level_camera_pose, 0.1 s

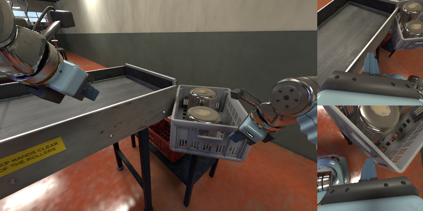R 249 296 326, -7 88 47, 74 -27 62, 0. L -166 130 300, 10 68 73, 90 25 -35, 0. Head -40 29. Camera 1173, 0 48 88, 100 0 0
R562574332493588547574473562000 L458532325510568573590525465000 E500500

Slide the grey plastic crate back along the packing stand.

R562575332493588547574473562000 L457532324509567574590526466000
